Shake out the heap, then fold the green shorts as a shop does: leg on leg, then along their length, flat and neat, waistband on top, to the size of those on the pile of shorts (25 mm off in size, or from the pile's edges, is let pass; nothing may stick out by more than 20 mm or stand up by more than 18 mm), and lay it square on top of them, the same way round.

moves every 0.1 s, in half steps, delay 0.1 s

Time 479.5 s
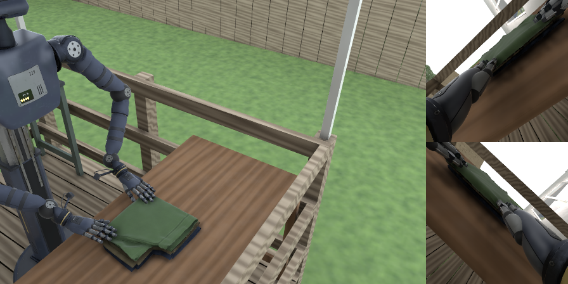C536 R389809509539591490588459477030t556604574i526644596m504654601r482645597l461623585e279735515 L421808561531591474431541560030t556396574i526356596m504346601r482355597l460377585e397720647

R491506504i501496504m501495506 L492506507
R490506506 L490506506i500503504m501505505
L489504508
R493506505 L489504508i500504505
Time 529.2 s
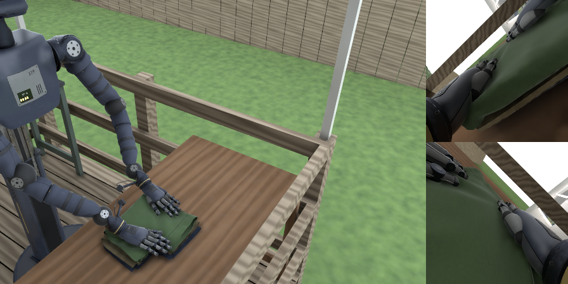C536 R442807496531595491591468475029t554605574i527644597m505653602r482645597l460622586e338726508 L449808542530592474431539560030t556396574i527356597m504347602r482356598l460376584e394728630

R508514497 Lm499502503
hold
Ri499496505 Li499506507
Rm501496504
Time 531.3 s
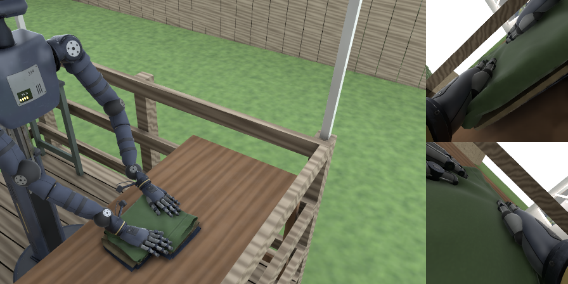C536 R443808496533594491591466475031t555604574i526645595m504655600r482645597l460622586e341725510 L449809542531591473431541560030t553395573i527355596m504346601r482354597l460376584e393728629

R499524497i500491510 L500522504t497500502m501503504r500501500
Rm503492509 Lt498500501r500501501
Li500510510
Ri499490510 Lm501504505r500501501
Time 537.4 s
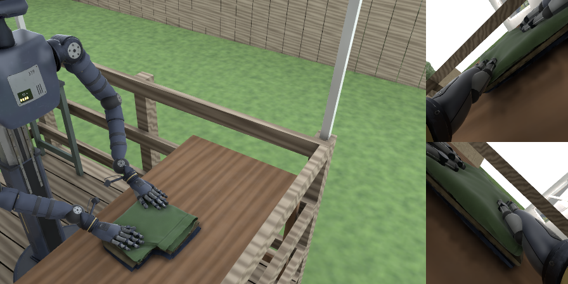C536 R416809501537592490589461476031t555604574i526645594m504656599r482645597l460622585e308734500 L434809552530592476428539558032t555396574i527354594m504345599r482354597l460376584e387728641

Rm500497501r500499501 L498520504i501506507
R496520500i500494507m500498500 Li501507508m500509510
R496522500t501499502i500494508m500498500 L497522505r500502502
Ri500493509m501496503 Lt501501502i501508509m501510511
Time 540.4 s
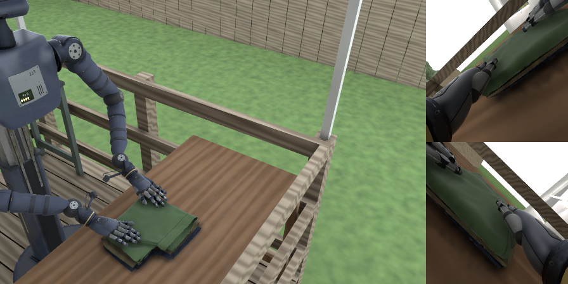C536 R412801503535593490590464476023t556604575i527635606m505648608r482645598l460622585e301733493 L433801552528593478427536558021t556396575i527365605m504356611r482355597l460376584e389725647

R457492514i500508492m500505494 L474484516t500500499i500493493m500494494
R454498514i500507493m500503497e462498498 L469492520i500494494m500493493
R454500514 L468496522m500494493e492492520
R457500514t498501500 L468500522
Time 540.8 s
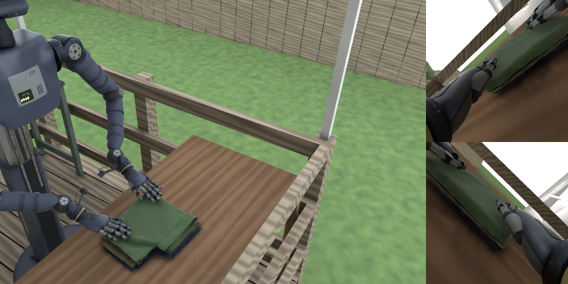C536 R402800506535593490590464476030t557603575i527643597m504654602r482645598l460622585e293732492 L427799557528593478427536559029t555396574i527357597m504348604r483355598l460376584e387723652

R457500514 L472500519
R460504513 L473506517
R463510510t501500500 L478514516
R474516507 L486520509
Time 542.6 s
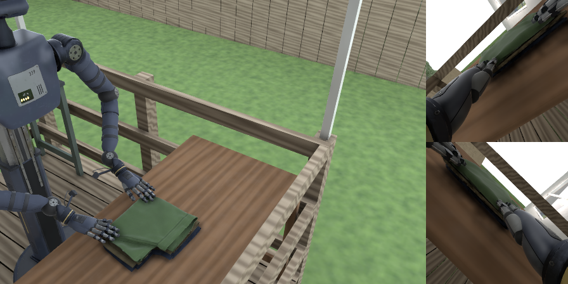C536 R391808509535593490590464476031t556604574i527645596m504655600r482645598l460622585e284733499 L420807561529593478428536559031t556396574i527355596m505345600r483355597l460376584e381725652

R497510501t500500501i500498502m500497503 L497512501i499502502m500502503r499500500
R498510499i500497503 L499512502i499503503m500503504r499501500
R497512501t499501500m500496505 L499512502i499504504m500504505
R497512501i500496505m500495505 L499512502i500505505m500505506r500502502
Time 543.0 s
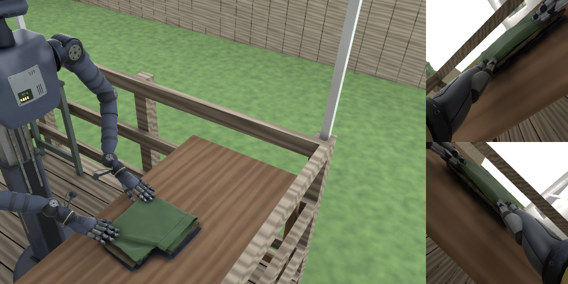C536 R391808509536593490590463476032t556604575i527646594m504656599r482645597l460622585e285734500 L420809561530593477428538558033t556396574i527354593m504343598r482354596l460376584e380726651

R497512501i500495505m500494506 L499514502i500506506m500506507
R497514501i501494506m500493507 L499514502i500506507m500507508
R496516500t501499500i501494507m500493508r501499501 L498516504i500507508m500508509r500503503
Ri501493508m500492509 Li500507509m500508509
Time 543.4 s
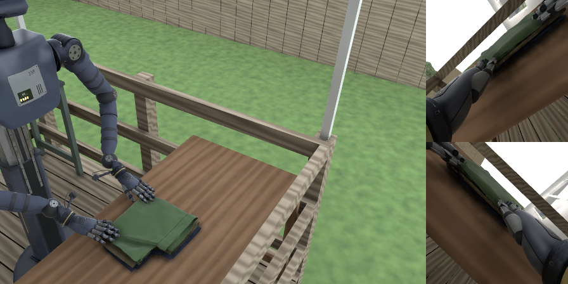C536 R392809509537592490589462476032t555604574i526646593m504656598r482645597l460622585e285734501 L420809561531592476428539558033t556396574i526354593m504343598r482354596l460376584e380726651

R493516501t500499500m500492510 L498516504i500508510m500509510r501503504
R495518502t500501500i500492509m500491511 L498518504i500509510m500509511
Ri500492510 Li500509511m500510511
R493520501i500491510m500490512 L498518504i500510511m500511512r501504504
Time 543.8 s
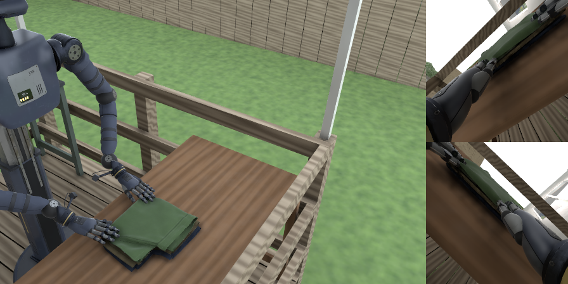C536 R392809509538592489589461476032t556604574i527646593m504656598r482645597l460622585e285734502 L420809561532592475429540557033t556396574i526354594m504344598r482354596l460376584e379726650

Ri501490511m500489512 L498520504i500510511m500511512
Li500511511m501512512
R496520500i501489511m500488512
R495522502i500489512m500488512r501499502 Li500511511m501512512
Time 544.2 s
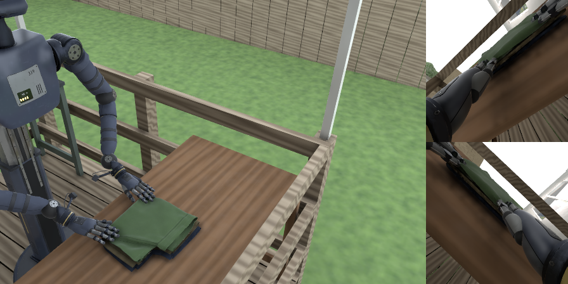C536 R392809509539592489588460476031t556604574i527646594m504656599r482645597l460622585e285734502 L420809561532591475429541557032t556396574i526355595m504345600r482355597l460376584e379727650

R493522501i500489512m500487513 L495522506i500511511m500512512
Ri501488512 Lm500512513
Rm500487513 Li500512512m500513513
R493524501i501487512m500486514r500499501
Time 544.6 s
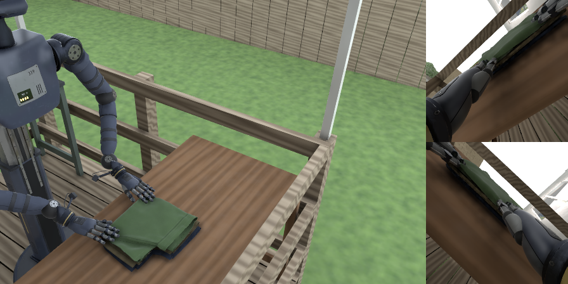C536 R392809509539591489588459476031t556604574i527645595m504655600r483645598l460622585e285734502 L420809561532591475429541557031t556396574i527355595m504345600r482355597l460376584e379727650

R493524501i501487512r500499500 Lm501514514
Ri501487513m500486514
Rm500486514r500499499 Li500513513
Rr500500499 L495520504m500514514
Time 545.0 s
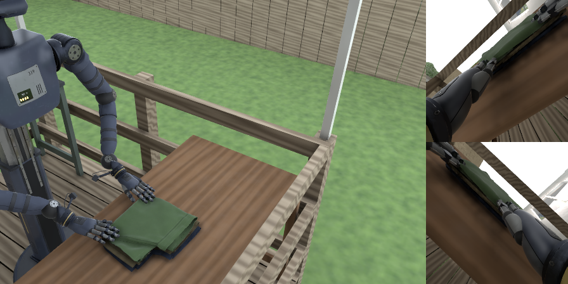C536 R392809509539591489588459476030t556604574i527644595m504655601r483644598l460622585e285734502 L420809561533591475429541557031t556396574i527356595m504345600r482356597l460376584e379727650

Ri501487513m500485514 Lm500515514r500502503
hold
Ri501486513 Li501513512
Ri501486513m500485514 L495524506r501501502
R491518500 L495518506
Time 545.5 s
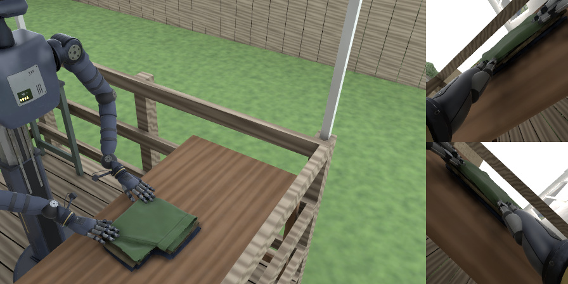C536 R392809509540591489588459476030t556604574i527644596m504654601r483644597l460622585e285734502 L420809561533591475429541557030t556396574i527357597m504347602r482356599l460376584e379727650

R491510500m500485514 L495510506m501514513r501501501
R491502500 L495500506
R491494500 L495492506r500500499
R491488500i500490509m500489510 L495486506i500509509
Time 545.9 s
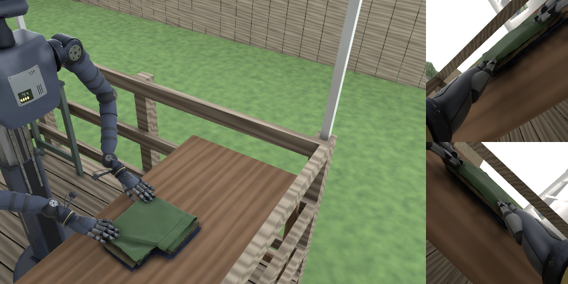C536 R392807509538592490589461476025t556604574i528640601m505650606r483644597l460622585e283734500 L420807561531592476428539557026t556396574i527360600m505350605r483357600l460376584e380725652

R493482501i499493506m500492508 L495480504i499506506m500509508r500498498
R495480502i499497503m500495505 L499478502i499503503m499505505
R497480501500498504500i499501500m500499501 L503476499m499501502r500499499
R501480503501496503500i499503498m500499500 L508474493i500497498m499498499
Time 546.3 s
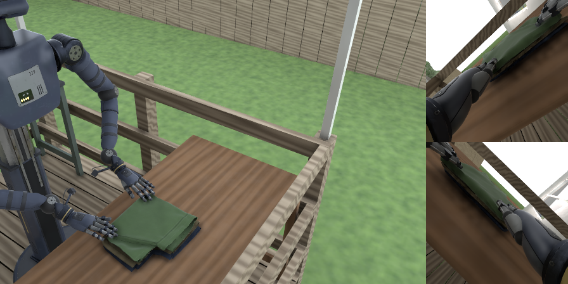C536 R391803509535593490590463476019t556604574i527633607m504643613r483644597l460622585e282732497 L420803561529593478428536558020t556396574i527366606m505357612r483355597l460376584e381723655

R503482504500494500500i500506494m500504496 L517474489i500494494m500495496
R505484507501492498500i500508492m500508493 L525478486i500492491m500494494
R505490507500492500500m500510491 L529482483i500494493m500495494
R508494511500490500500i500504496m500507493 L532488483500502500500m500496495
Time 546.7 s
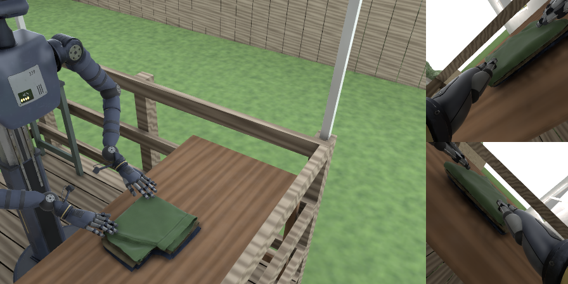C536 R391799510536593492591463480026t556604574i527641600m504649607r483644597l460622585e282731494 L424798559528593478427536559026t556396574i527359600m504352608r483355597l460376584e385722654

R510496514501486498500m500503496 L537492481500504500500m500496495e531496484
R511498517501484498500i500501498 L542494479502506501500
R514500521499482497500i500501498m500500499 L548494478
R517500524499482497500i500501499m500499500 L549494476499504502500
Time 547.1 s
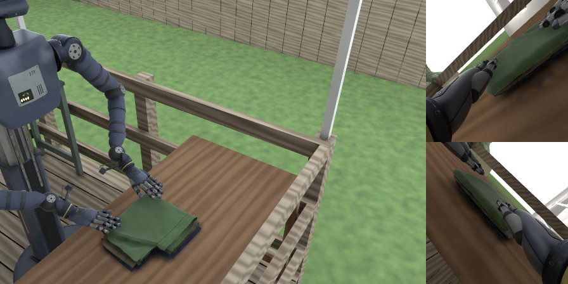C536 R394799514537593496592463490028t556604574i527644597m504651606r483644597l460622585e285731491 L432796555527594478429535561029t556396574i527357597m504347602r483355597l460376584e392722650

R517500527501482498500i500499500m500499500 L551494475499506502500
R519498528501482498500i500499501m500504495 L553494476500506500500
R522500527501482498500 L554496474500504500500
R520500526501482498500 L553496476502504501500
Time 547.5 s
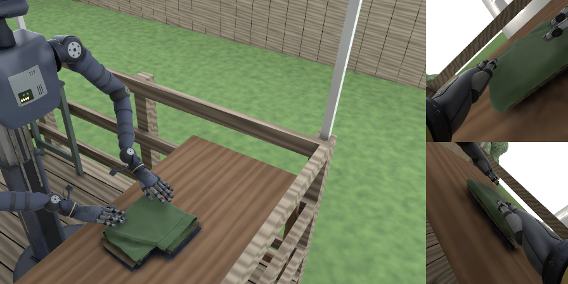C536 R398799520539592501592461503027t556604574i527643597m504648608r483644597l460622585e290731489 L444796549526594477431535564030t556396574i527357597m504347602r483355597l460376584e398721644

R518498525501482498500 L550496477502506501500e537488468
R516500522501484498500 L549496476e533490467
R517502520501486498500 L546498477500504500500e525494466
R515502519501488498500 L542502477e521496464
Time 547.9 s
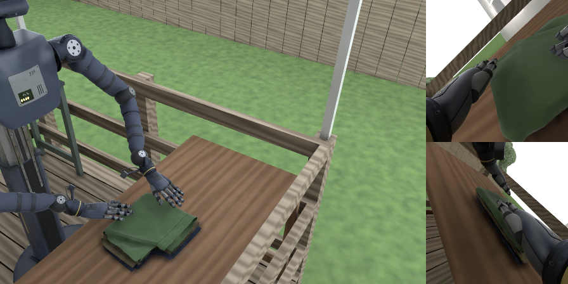C536 R402800525540592506590460515027t556604574i527644596m504650606r483644597l460622585e296731488 L455796544524594477433534566030t556396574i527357597m504347602r483355597l460376584e405719637

R515502519501488498500 L542504477500502500500e520496461
R514504516501490498500 L538506479502502501500e516498461
R513506514501490498500 L536508483502502501500
R510508512500490500500 L525510486
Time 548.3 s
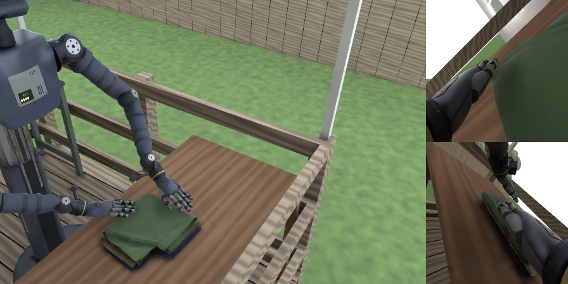C536 R405801529540591510588459522027t556604574i527644597m504650606r483644597l460622585e300731488 L464797539523594477434533568030t556396574i527357597m504347602r483355597l460376584e409718629

R507508508500492500500 L516510490500502500500
R503508506 L510510494
R503508504500498500500 L506510497
R501508503 L504512497
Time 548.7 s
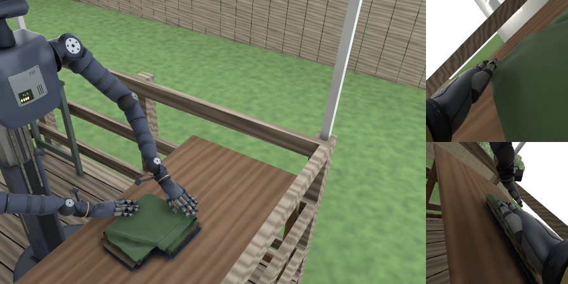C536 R407803531540591512587458526027t556604574i527644597m504650606r483644597l460622585e303732490 L467800537523595477435533569030t556396574i527357597m504347602r483355597l460376584e409719624

R501508503 L503514499
R501510503 L503514499
R500510500 L502514501
R499508502 L499512497
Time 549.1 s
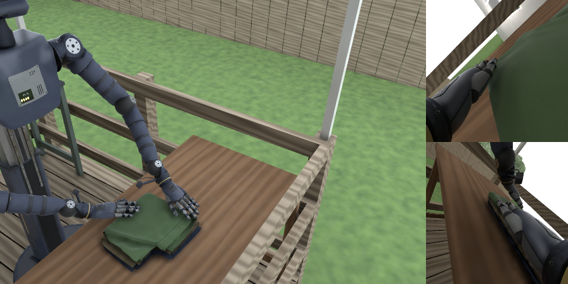C536 R407806531540591512587458527028t556604574i527644597m505650606r483644597l460622585e303733493 L468803537523595477435533569030t556396574i527357597m504347602r483355597l460376584e406722621

R500506500m500500499 L500510500500500500500
R500504500m500504494 L500506500
R500502500500500500500m500501498
Rm500504493 L500500500
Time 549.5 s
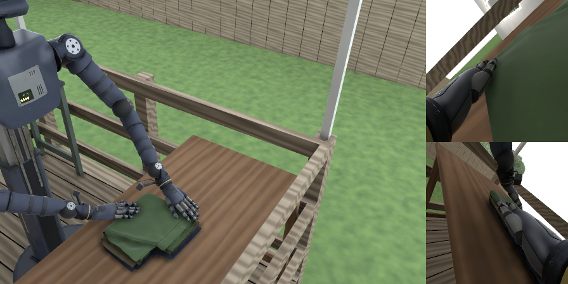C536 R407807532540591512587458527028t556604574i527644596m504651605r483644597l460622585e302734496 L468806536523595477435533569030t556396574i527357597m504347602r483355597l460376584e405723619

Rm500501496
Rm500502495
Rm500502493
R500502500m500503494 L500500500
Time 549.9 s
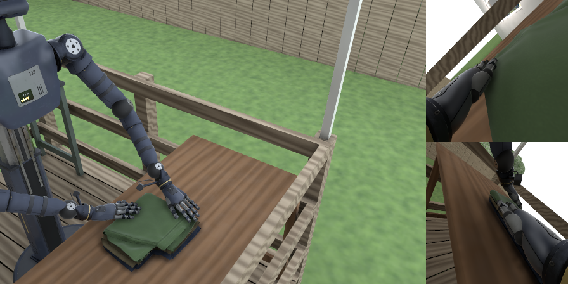C536 R407807532540591512587458527029t556604574i527644596m504653601r483644597l460622585e302734496 L468806536523595477435533569030t556396574i527357597m504347602r483355597l460376584e404723618

R500506500m500501500 L497506501
R500508500m500499504r500500501 L497510501
R500506500m500498505r500499502 L499512502
R502506501m500498504r500499502 L499512502
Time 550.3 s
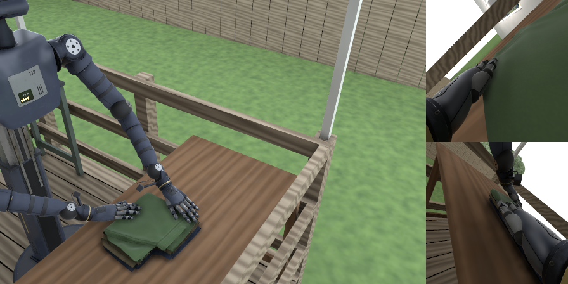C536 R407809532541591512587458527030t556604574i527644596m504655599r483646596l460623585e302734498 L468807537523594476435533569030t556396574i527356596m504347602r483355597l460376584e402725616

R503508499i500499501 L500512500
R503510499i500499502m500498503r499499502 L502514501t500500501
R503510499m500497503 L502514501i500503504
R503512499i500498503m500497504 L502514501i500504505m501502503
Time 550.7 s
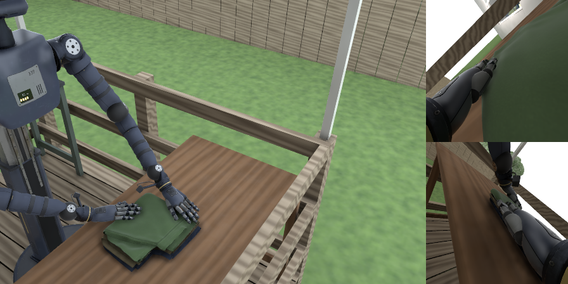C536 R407809532542590512586457527031t556604574i527645595m504655600r482646596l460623585e302735501 L468809536524594475436534568032t556396574i527354593m504345600r483355597l460376584e399726614

R504514500i500499501m500496504r500497503 L502516501i500505506
R505514498r500498503 L502518501t499500501
R504514497m500495505r500497504l501499501 L502520501i500506507m500503504
R504516497 Lt500500501i500507508
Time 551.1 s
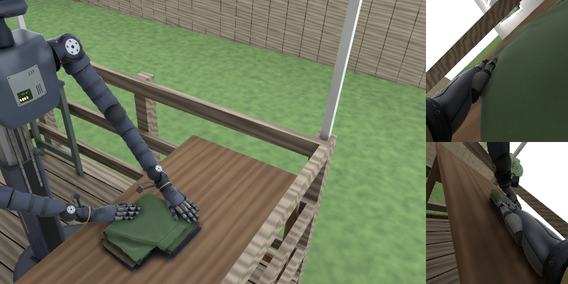C536 R408810532543589512585455527030t556604574i527644596m504655600r482646596l460623584e302736503 L468809536525594474436535568032t556396574i527354593m504345600r483355597l460376584e397727612

R504518497i500500499m500495506l501499502 L502522501t499500501m500504505
Ri500500499r500496503 Li500508509
R503518499i500499499 L501524503t497500501
R503520499i500499499m500494507r499496503l500498502 Lt498500501i500509510
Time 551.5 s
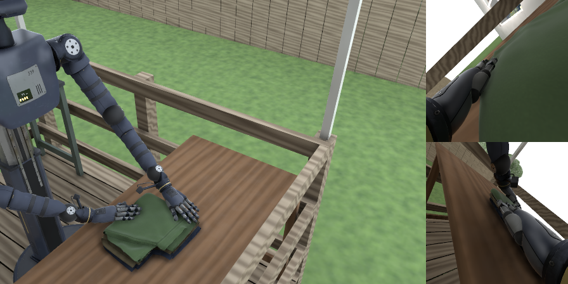C536 R408810532544589512585455527030t556604574i527645596m505655600r483646596l461624584e302736504 L468809536525593474436536568031t556396574i527354594m504345600r483355597l460376584e396728611

Ri500500497 L501526503t500501501
R503520499i500501496m500493508r499496504 L501526503508500506500i500510511m500504504
Ri500501496r499496505 Li499511511m500505504
R501520498i500499500l500497503 L501528503t501501501i499511512m500506505
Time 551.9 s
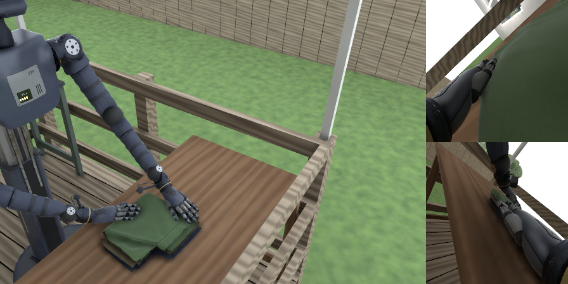C536 R408810532544589512585454527031t556604574i527646592m504655600r482646595l460624584e302736505 L469809536525593473436537568031t555396574i527354594m505345601r483355597l460376584e396728610

Ri500498502m500492509 Li499511512
R501520498i500497504m500491510r500495506 Li499512512
R501522498i500497504l500497504 Lm500505506
Ri500497505m500490510r500494507 L498530504i499513512
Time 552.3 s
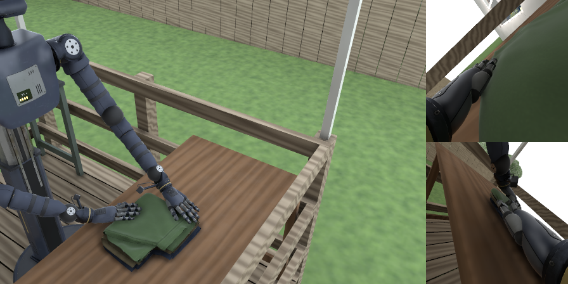C536 R408810532544589512585454527031t556604574i527645592m504655600r482646596l460624584e302736506 L469809536525593473437537568030t555396574i527355595m505347601r483355597l460376584e395728610

Ri500499502l500496504 Li498513513
Ri500498504m500489511l500496504
R501522498i500496506r500494507
Lt501501501i498514514
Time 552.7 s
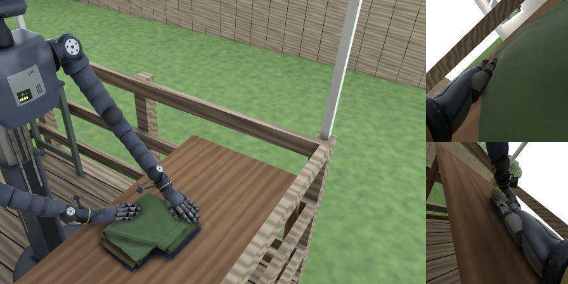C536 R408810532545589512584454527031t556604574i527645594m504654600r482646597l460623585e302736506 L469809536525593473436537568030t555396574i527355595m505347601r483355597l460376584e395728610

Rm501489511l500496504
Ri500496505 Lm500505506
Rm501489511 Li498515514
Ri500496505 Li498515515
hold
Rm500489511r501494506l499498503 Li498515515
R501518498i500496504
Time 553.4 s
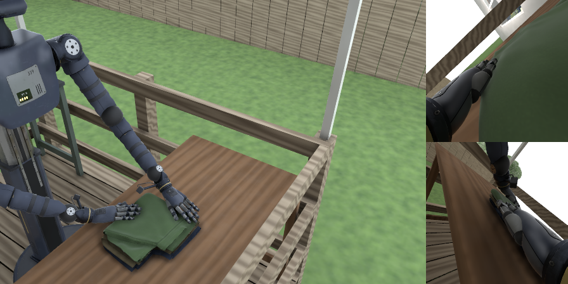C536 R408810532545588512584453527029t556604574i527644597m504654601r482645598l460622585e302736506 L469809536526593472437538568030t555396575i527356596m504347602r483355597l460376584e395728610

R499510497r501494505 Li498516515m499504505
R500500496i500496503
R500494496r500496503 Lt500501500
R498488495m501493508r500498502l500499500 Lt499500500
